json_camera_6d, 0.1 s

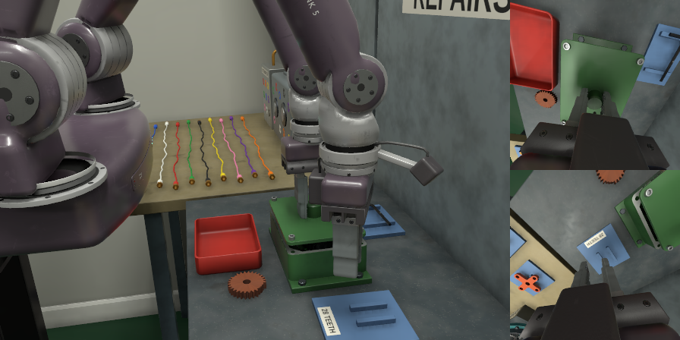R 116 112 605, 5 94 34, 32 -34 89, 26. L 98 64 809, 5 94 34, 99 -10 11, 27. Base. Camera 428, -6 -94 -34
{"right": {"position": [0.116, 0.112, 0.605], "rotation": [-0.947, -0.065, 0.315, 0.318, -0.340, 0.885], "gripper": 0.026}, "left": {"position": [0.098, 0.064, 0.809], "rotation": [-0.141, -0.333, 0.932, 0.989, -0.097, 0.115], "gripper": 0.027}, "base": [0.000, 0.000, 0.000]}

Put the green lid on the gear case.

{"right": {"position": [0.116, 0.112, 0.605], "rotation": [-0.947, -0.065, 0.315, 0.318, -0.340, 0.885], "gripper": 0.026}, "left": {"position": [0.098, 0.065, 0.809], "rotation": [-0.141, -0.332, 0.933, 0.989, -0.098, 0.114], "gripper": 0.017}, "base": [0.000, 0.000, 0.000]}
